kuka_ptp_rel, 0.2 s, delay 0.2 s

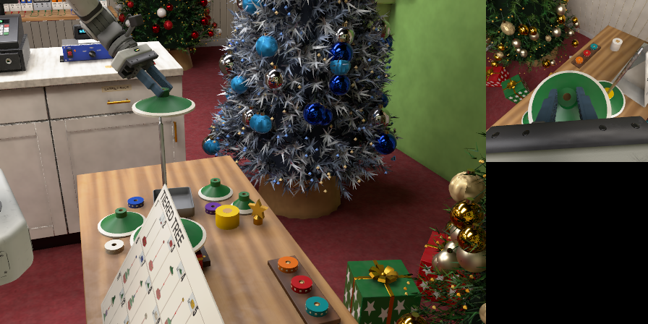R joints -39 29 107 -56 66 -49, 549 176 1092, 41 -64 -64, -84 -54 0, 29. Torso joints 572. Camera 83 -911 1429, 49 77 -41, 84 -54 0

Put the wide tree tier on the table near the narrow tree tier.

PTP_REL {A1 -1.35, A2 6.17, A3 -5.50, A4 0.07, A5 0.08, A6 1.04}
GRIP(0.0)
